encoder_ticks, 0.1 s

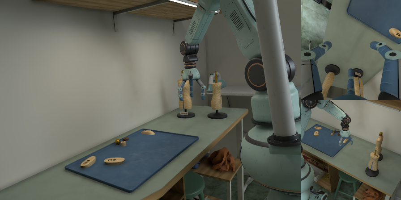R joints 29 15 113 6 46 -29, 367 -204 190, -1 1 -100, 100 -7 -1, 106, tips 0 -61 147, 53 31 147, -53 30 147. Torso joints 265. Base. Camera -167 889 419, 58 -79 -19, -81 -58 -9
2374,2220,3331,2116,2568,1720,106,0,-61,147,53,31,147,-53,30,147,265,0,0,2048

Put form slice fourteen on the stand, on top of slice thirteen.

2309,2196,3396,2114,2526,1676,106,0,-61,147,52,31,147,-52,30,147,265,0,0,2048
